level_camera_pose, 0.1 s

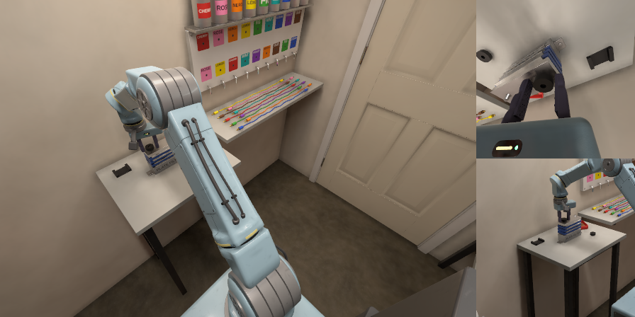R -338 515 590, 0 100 -1, -90 0 -44, 38. Base. Camera 635, 0 69 72, 100 0 0
R415629397500600499410500456038 B500500500

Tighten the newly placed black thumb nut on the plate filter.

R417629396500600500440500420038
